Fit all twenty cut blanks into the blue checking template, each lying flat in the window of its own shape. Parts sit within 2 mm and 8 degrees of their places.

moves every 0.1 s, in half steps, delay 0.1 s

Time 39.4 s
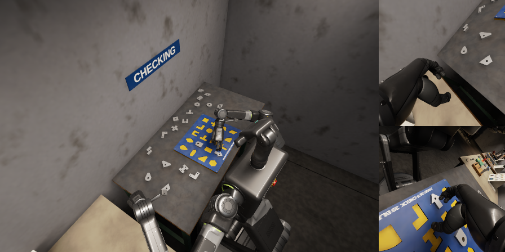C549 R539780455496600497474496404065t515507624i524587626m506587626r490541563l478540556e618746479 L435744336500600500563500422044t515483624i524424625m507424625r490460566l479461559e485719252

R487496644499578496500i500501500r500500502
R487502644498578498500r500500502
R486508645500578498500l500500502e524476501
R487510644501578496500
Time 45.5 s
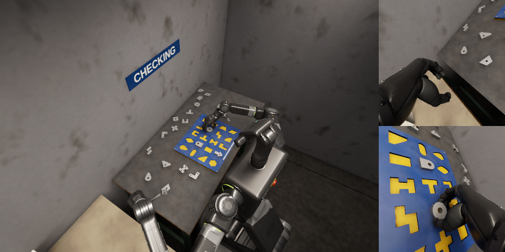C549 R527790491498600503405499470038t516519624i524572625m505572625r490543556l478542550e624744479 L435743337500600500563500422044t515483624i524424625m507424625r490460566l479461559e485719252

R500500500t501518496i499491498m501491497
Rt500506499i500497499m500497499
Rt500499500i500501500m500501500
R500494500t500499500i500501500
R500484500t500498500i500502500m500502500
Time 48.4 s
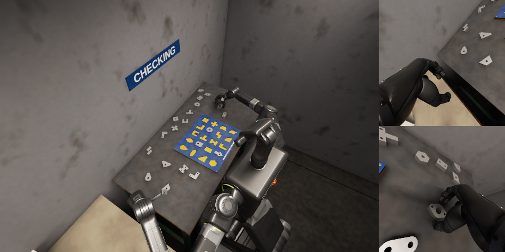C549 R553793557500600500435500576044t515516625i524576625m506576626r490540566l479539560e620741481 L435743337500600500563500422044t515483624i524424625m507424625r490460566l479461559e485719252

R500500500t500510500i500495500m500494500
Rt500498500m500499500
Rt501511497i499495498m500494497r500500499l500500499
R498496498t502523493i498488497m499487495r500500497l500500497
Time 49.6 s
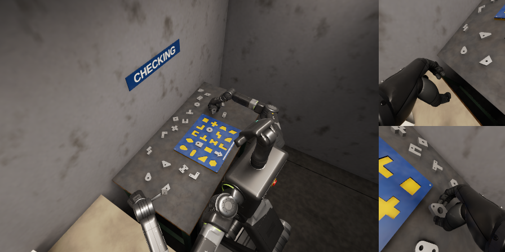C549 R536785534501600500407501537030t515523624i524568625m507569625r490540559l479540554e622739481 L435743337500600500563500422044t515483624i524424625m507424625r490460566l479461559e485719252

R420482386498432502500t502524493i498488497l500501498
R419484382498430500500t502523493m499487495
R419484384498430500500t501522494i498489497r499501499l500501499
R420486386500432500500t501521494m499488496l500501499
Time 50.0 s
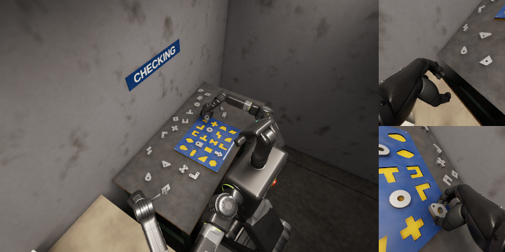C549 R519782510501600500401501487030t516523624i524568625m506569625r490541557l479541552e611743482 L435743337500600500563500422044t515483624i524424625m507424625r490460566l479461559e485719252

R420486386500432502500r500502499
R421488384498432500500
R423494385498432500500t501523494i499488497m500487496
R424506389498434500500t501524493m500487495e397506484
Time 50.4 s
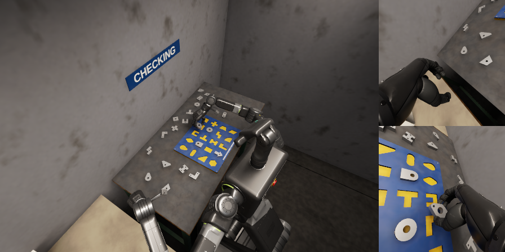C549 R503780488501600500417501445031t515523624i524568625m506569626r490543556l478542551e593746481 L435744337500600500563500422044t515483624i524424625m507424625r490460566l479461559e485719252

R429512398500438502500
R439516413500446500500
R456522434500460500500
R473526458498476500500
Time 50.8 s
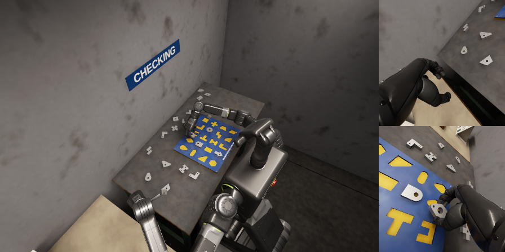C549 R492783472501600500440500420030t515523624i524568625m506568626r490543556l478542551e579747479 L435744337500600500563500422044t515483624i524424625m507424625r490460566l479461559e485719252

R490524483500488502500
R499516496
R502508500
hold
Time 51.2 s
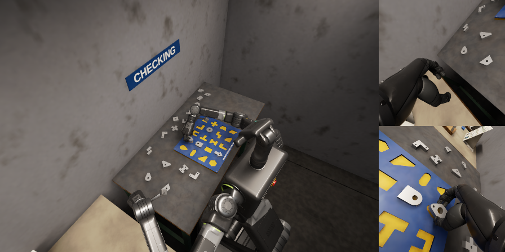C549 R489787468500600500447500415030t515523624i524568625m506568626r490543556l478542551e573748476 L435744337500600500563500422044t515483624i524424625m507424625r490460566l479461559e485719252

hold
hold
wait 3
R504496501
hold
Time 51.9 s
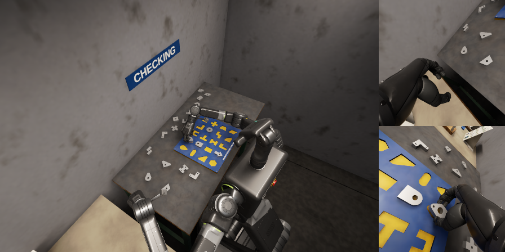C549 R489788468500600500447500415030t515523624i524568625m506568626r490543556l478542551e574749476 L435744337500600500563500422044t515483624i524424625m507424625r490460566l479461559e485719252

R504498501
hold
hold
hold
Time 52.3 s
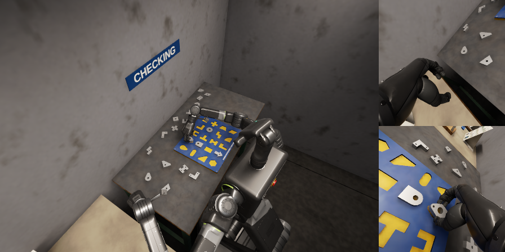C549 R489788468500600500447500415030t515523624i524568625m506568626r490543556l478542551e574749476 L435744337500600500563500422044t515483624i524424625m507424625r490460566l479461559e485719252

R502502502498502498500
R504508503
R504510501
R502510500
hold
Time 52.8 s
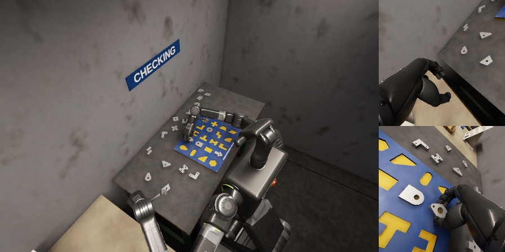C549 R490789468501600499446500416030t515523624i524568625m506569626r490543556l478542551e574749476 L435744337500600500563500422044t515483624i524424625m507424625r490460566l479461559e485719252

hold
hold
R504502501t502518496i498491498m500491497
Rt500506499i499497499m500497499
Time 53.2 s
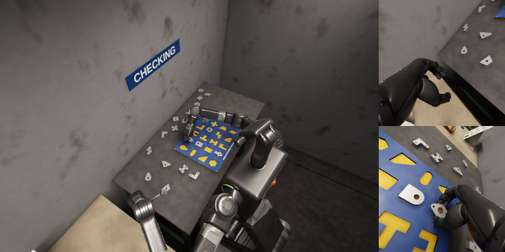C549 R490790468501600499446500416030t515523624i524568625m506568625r490543556l478542551e574749475 L435744337500600500563500422044t515483624i524424625m507424625r490460566l479461559e485719252

R504500501t500499500i500501500m500501500
R502496502t500499500
R502484502t500499500i500502500m500502500
R501470504500502500500t500498500i500502500m500502500
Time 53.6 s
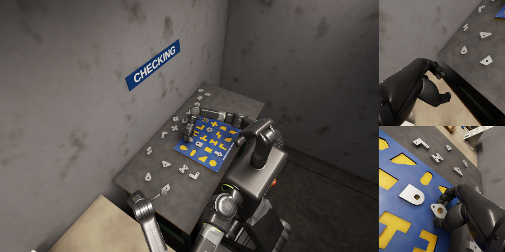C549 R490789468501600499446500416035t515520624i524570625m506571626r490543556l478542551e574749475 L435744337500600500563500422044t515483624i524424625m507424625r490460566l479461559e485719252

R498458514500510500500t500495500i500507500m500506500r500499501l500499501
R494458531500520500500t500490500i500511500m500511500r500497503
R488472561500538500500t500486500i500515500m500515500r500498506l500498505
R482490586500554500500i500512500m500512500r500499504l501499504
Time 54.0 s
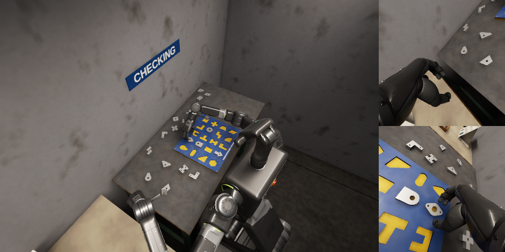C549 R488782474501600499436500423054t515512624i524581626m506581626r491540559l478540553e574746477 L435744337500600500563500422044t515483624i524424625m507424625r490460566l479461559e485719252

R480504606500566500500r500500503l501498504
R477508612502570500500r500500502l501499504
R477512612502572500500l500500504
R475514612502572502500r500500502e493484505
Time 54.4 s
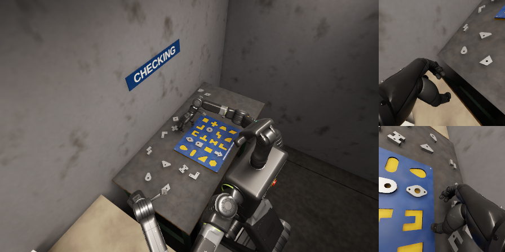C549 R485783492501600499412501453068t515505624i524588626m506588626r491540562l479539557e575745478 L435744337500600500563500422044t515483624i524424625m507424625r490460566l479461559e485719252

R478514602502564502500r500500502
R482516590504556501500
R485524567502542500500r500500502
R490528543502528500500
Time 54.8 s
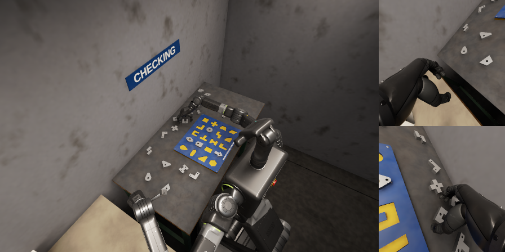C549 R481787512501600499400501496068t515505624i524588626m506588626r491540565l478539559e572742478 L435744337500600500563500422044t515483624i524424625m507424625r490460566l479461559e485719252

R495520520
hold
R502500502502502502500
hold
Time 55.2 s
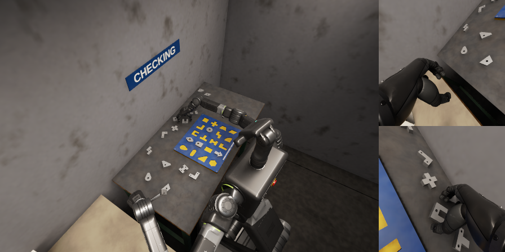C549 R480790514501600499400501501068t515505624i524588626m506588626r491540566l479539559e570742477 L435744337500600500563500422044t515483624i524424625m507424625r490460566l479461559e485719252

hold
hold
R502512500t500506500i500495500m500494500
R504524503t500511500i500490500m500489500
R504522501t500512500i500489500m500488500
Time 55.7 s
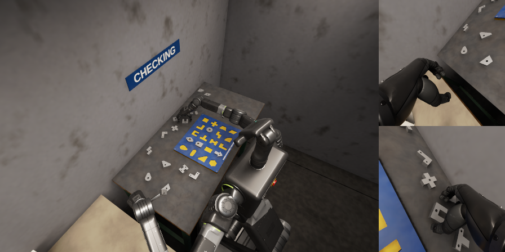C549 R480791514500600500400500502063t515507624i524585626m506585626r491540566l479539559e571743477 L435744337500600500563500422044t515483624i524424625m507424625r490460566l479461559e485719252

Rt500511500i500488500m501488500
Rt500510500i500495500m501494500
Rt500498500i500494500m500500499
Rt501510499i499494499m499494498r499500499l500500499
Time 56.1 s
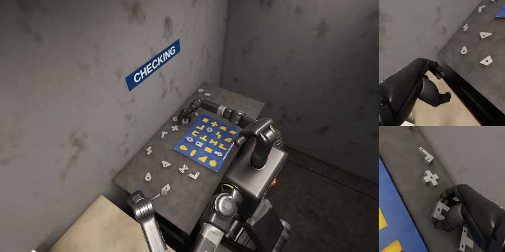C549 R480793514500600500400500502043t515517625i524575626m507575626r491540566l479539559e571744477 L435744337500600500563500422044t515483624i524424625m507424625r490460566l479461559e485719252

R502494500t502523494i498488497m499487495r499500497l500500497
R504480499500508500500t503535490i498484496m500483495l501500497
R509464493500520500500t503533490r500500497
R515460482500542500500t503533490i498482496m500482495r500500497l501501498
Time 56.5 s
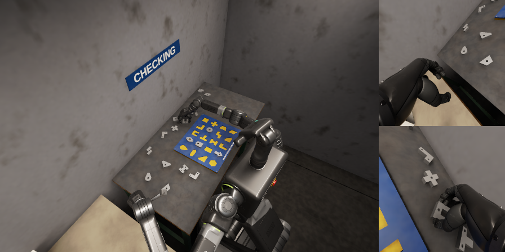C549 R481792514500600500400500505040t515518624i524573625m506574625r490540563l479539557e573744478 L435744337500600500563500422044t515483624i524424625m507424625r490460566l479461559e485719252

R520466472500560500500t503532491i498483496m499483495l501501498
R523474465500572500500t502529492i498484496m499484495r500500497l500500498
R525476465500576500500t502526493i499486497m499486496r500501497l500500498
R525480465500578500500t502523494i499488497m499487496l500500498
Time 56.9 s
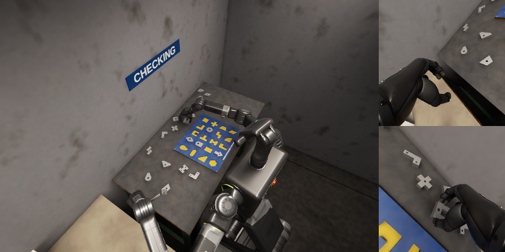C549 R484786510501600500407500537040t515518625i524573625m506573626r490540560l479540555e581745480 L435744337500600500563500422044t515483624i524424625m507424625r490460566l479461559e485719252

R525480467500580500500t501521495i499489498m500488497r500501498l500501498
R523482465500578500500t501520496i499490498m500489497r500501498l500501498
R523484465500578500500t501520496m500490497
R525486465498578500500r500501499e462510485
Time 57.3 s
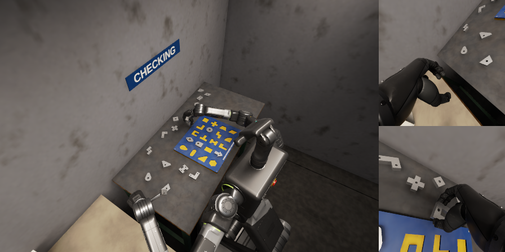C549 R488783503500600500437500577041t515518624i524573625m507573626r490541557l478541552e582748478 L435744337500600500563500422044t515483624i524424625m507424625r490460566l479461559e485719252

R525488465498578500500r500501499l500501499e454508482
R525490465498578498500t501522495m499489497e449508477
R523494465498578498500e443512470
R522498471498568498500t502523495i498489498r500501500e449512471
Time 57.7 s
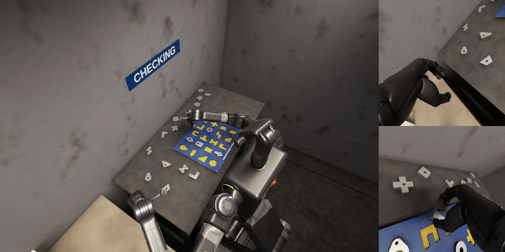C549 R492781496499600500483500599041t515518624i524573625m506573626r490542556l478542551e575750475 L435744337500600500563500422044t515483624i524424625m507424625r490460566l479461559e485719252

R516500472498558498500t502524494m500488496e461482493
R515502476498552498500i498488497e471430522
R517504478500554498500e473396535
R521510481498554498500t502525494m500487496e472400527
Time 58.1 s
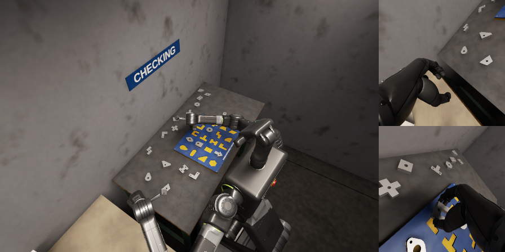C549 R495781490499600500523500597040t515518624i524573626m506573626r490543556l478542551e567747474 L435744337500600500563500422044t515483624i524424625m507424625r490460566l479461559e484719252

R519520482498546498500e475440509
R512526487498532500500t502526494i499487498e480478497
R507524493498516500500e489496494
R504518499498506500500e494498497
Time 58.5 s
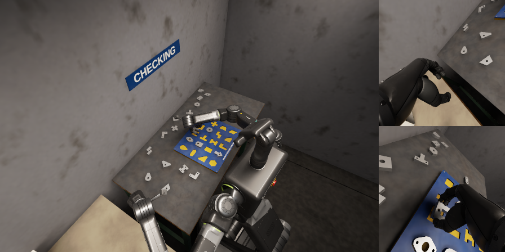C549 R498785487500600500551500586040t515518624i524573625m506573626r490543556l478542551e563734477 L435744337500600500563500422044t515483624i524424625m507424625r490460566l479461559e485719252

R504510501t502524494i499488497e496496499
hold
Rt501522495i499489497m499488496
hold
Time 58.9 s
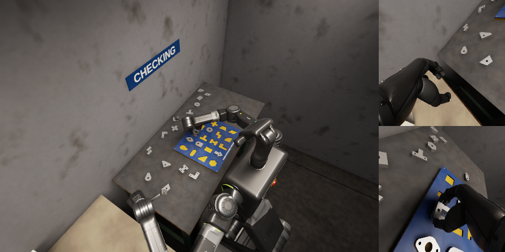C549 R498788486500600500554500584040t515518624i524573626m507573626r490543556l478542551e562734477 L435744337500600500563500422044t515483624i524424625m507424625r490460566l479461559e485719252

hold
R500502500499502496500t502524495
R500506500497502494500e485492494
R500510500497502494500t502525494
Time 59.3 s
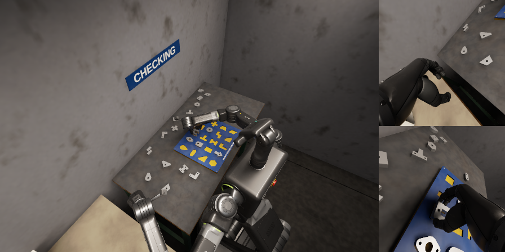C549 R498789486503600499554500584040t515517624i524573625m506573625r490543556l478542551e561734476 L435744337500600500563500422044t515483624i524424625m507424625r490460566l479461559e485719252

R500508502e492488499
R502506502e496492501
hold
Rt502526493i499488497m500487496
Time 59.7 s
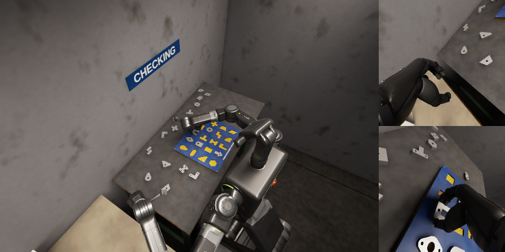C549 R498789486504600498555499584040t515517624i524573625m506573625r490543556l478542551e560732476 L435744336500600500563500422044t515483624i524424625m507424625r490460566l479461559e485719252

hold
Rt502526494
R504500503
R504496503e500490502
Re498486502
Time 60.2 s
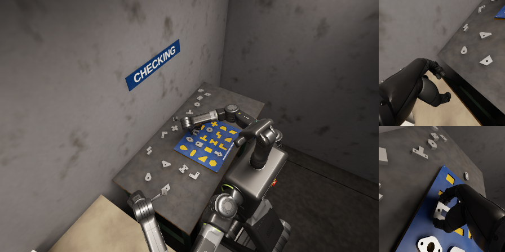C549 R498789486504600498555499584040t515517624i524572625m506573625r490543556l478542551e560731476 L435744337500600500563500422044t515483624i524424625m507424625r490460566l479461559e484719252

R502502502
R502504502e496492499
hold
R502500500
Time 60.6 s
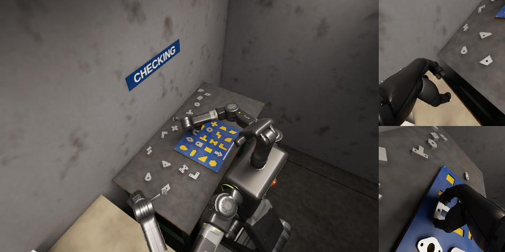C549 R498790487504600498555499584040t515517624i524572625m506573625r490543556l478542551e560730476 L435744337500600500563500422044t515483624i524424625m507424625r490460566l479461559e485719252

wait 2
R502500500t501513498i499494499m500494498
Rt499500500i500500501m500499500e496490501
R502498500t500499500i500501500m500501500
R502494502t500499500i500502500m500502500e496478503
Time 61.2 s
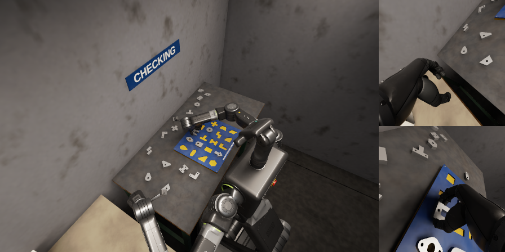C549 R498790487504600498555500584042t515516624i524573625m507573625r490543556l478542551e559729477 L435744337500600500563500422044t515483624i524424625m507424625r490460566l479461559e485719252

R502484502t500499500i500503500m500502500e496472503
R500470502500498500500t500498500i500503500m500503500e496468503
R487462504500490500500t500493500i500508500m500509500r500498503l501498502
R468462512500480500500i500509500m500510500r500497504l500499503
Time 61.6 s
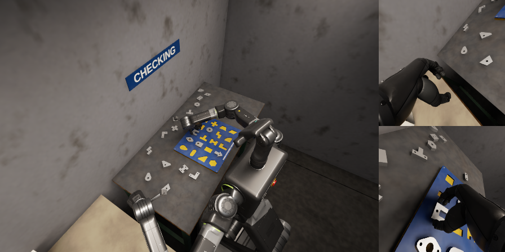C549 R498787487504600498554499584046t514514624i525576625m507576626r490543556l478542551e559724477 L435744337500600500563500422044t515483624i524424625m507424625r490460566l479461559e485719252

R435478521500460502500i499507500m500507500r500498506l501498506
R407496530499444504500i499504500l500499504
R389510533499432504500t501500500r500500503
R384512537499428506500r500500502l500500502e458498470
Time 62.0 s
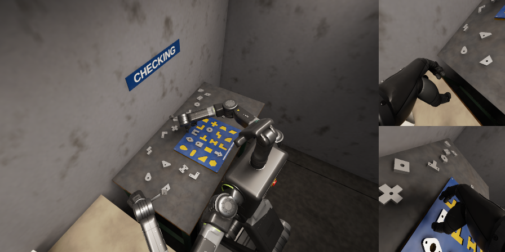C549 R487783490504600499534500594062t514508624i524584625m507585626r490540562l478540556e555721475 L435744337500600500563500422044t515483624i524424625m507424625r490460566l479461559e485719252

R390516536499430506500r500500502
R403516531501438506500r500500502
R431522521501456504500r500500502l500500501
R454526514501470504500
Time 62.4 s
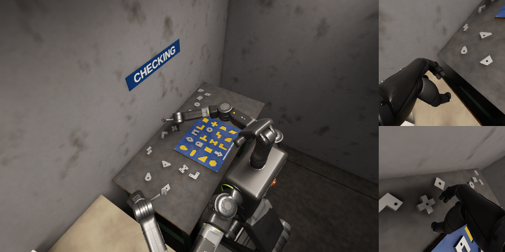C549 R466786497502600499490501599062t515508624i524585625m507585626r490540564l478540558e547722469 L435744337500600500563500422044t515483624i524424625m507424625r490460566l479461559e485719252

R481522508
R494510503502494502500l501500501
Rl501499501
R502498500
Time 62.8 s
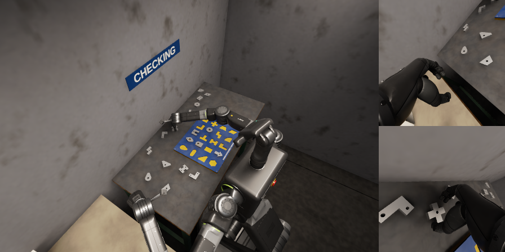C549 R460790499501600500477500597062t515508624i524585625m507585626r490540566l479540559e543725466 L435744337500600500563500422044t515483624i524424625m507424625r490460566l479461559e484719252

hold
R504506501t500506500i500494500m500494500
R504518501t500512500i500489500m500489500
R504522501t500512500i500488500m500488500
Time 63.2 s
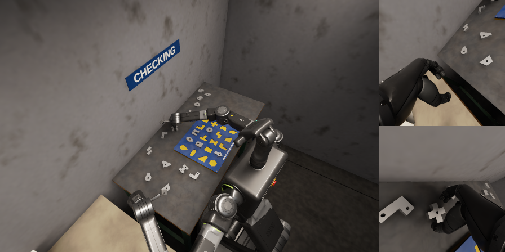C549 R460791499501600500476500597056t515511624i524582625m507582626r490540566l479539560e543726466 L435744337500600500563500422044t515483624i524424625m507424625r490460566l479461559e485719252

R502514500t500511500i500488500m500487500
Rt500509500i500495500m500494500
Rt500498500i500499500m500499499
R502498500t501511497i499495498m499494497r500500499l500500499
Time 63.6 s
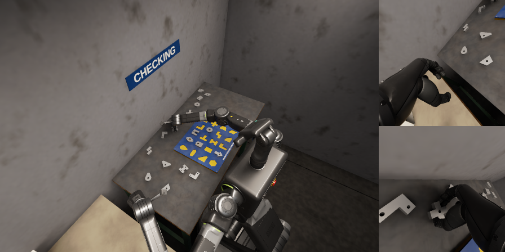C549 R460793499501600500477500597037t515520625i524572626m507572626r490540566l479539560e543727465 L435744337500600500563500422044t515483624i524424625m507424625r490460566l479461559e485719252

R502496500t502523493i499488497m499488495r500500497l500500497
R510486501500496502500t503533489i499484496m499484494l501500497
R526470503500486502500t503531490r500500497
R553460509500470500500t503532489i499483495m499483494r500500497l501501497e577466571
R583462513500452500500e615462588
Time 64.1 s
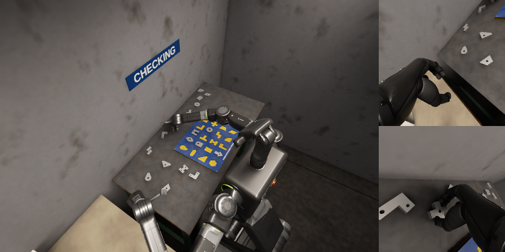C549 R462792499500600500473500596032t515523624i523570625m507570625r490540563l479539557e546726468 L434744337500600500563500422044t515483624i524424625m507424625r490460566l479461559e485719252

R609470517500440500500t503530490i499484496m499484495r500500497e647466591
R623474517498430500500t502528491i499485497m498485495r500500497l500500498e665474579
R627478515498426500500t502527492i499487497m498486496l500500498e668476559
R631478514498424500500t502525493i499488497m498487496r499501497
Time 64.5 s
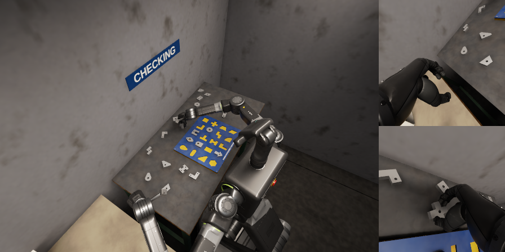C549 R483786502501600500436500577032t515523624i523570625m507570625r491540559l479540553e580718486 L435744337500600500563500422044t515483624i524424625m507424625r490460566l479461559e485719252

R627480513498426500500t502523494i499489497m499488496l500501498
R623482515498428500500t502521494i500490497m499489496
R619486516498428500500t501519496i500491498m499490497r500501499l500501499
R615488516498432500500r500502499l500501499
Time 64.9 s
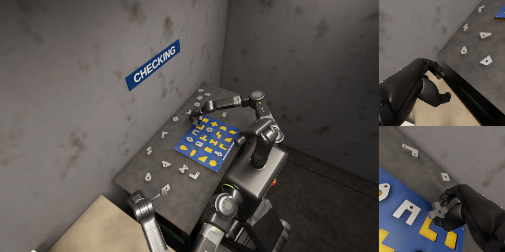C549 R507782504501600500408501539032t515522624i523570625m507570625r490541557l479541551e608715488 L435744337500600500563500422044t515483624i524424625m507424625r490460566l479461559e485719252

R611490517498434500500t501521495i500490498
R607498516498436500500
R597508515500440502500t501520495i500491498
R573518510500454502500
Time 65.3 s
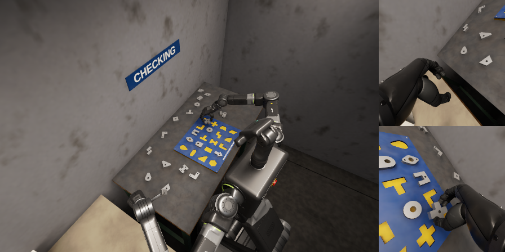C549 R525781506501600500400501502033t515522624i523570625m507570626r490543556l478542551e621716486 L435743337500600500563500422044t515483624i524424625m507424625r490460566l479461559e485719252

R550526507498470502500
R524526503498484500500
R510520503
hold
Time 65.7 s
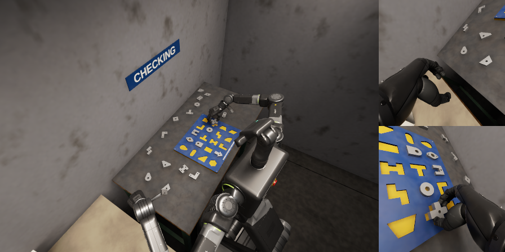C549 R536786507500600500402500479033t515522624i523570625m507570626r490543556l478542551e627718484 L435743337500600500563500422044t515483624i524424625m507424625r490460566l479461559e485719252

R498502500
hold
hold
hold
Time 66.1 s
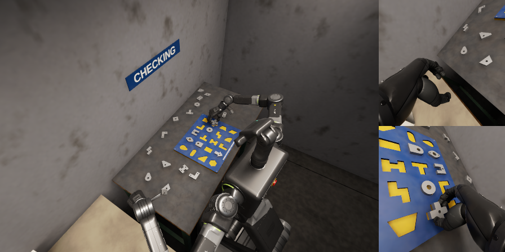C549 R536787507500600500402500478033t515522624i523570625m507570626r490543556l478542551e626718484 L435743337500600500563500422044t515483624i524424625m507424625r490460566l479461559e485719252

hold
hold
R498498500
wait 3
R500504500502500500500
R500510500
R500514500502500500500
R500510502
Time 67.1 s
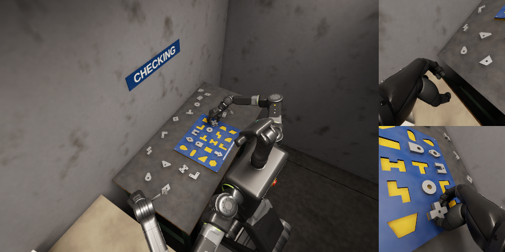C549 R536789507500600501402500478033t515522624i523570625m507570626r490543556l478542551e626719484 L435743337500600500563500422044t515483624i524424625m507424625r490460566l479461559e485719252

R500506502
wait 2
R500502500t501510498i500496499m499495498
Rt500499500i500499500m500499500
R500500500i500501500m500501500
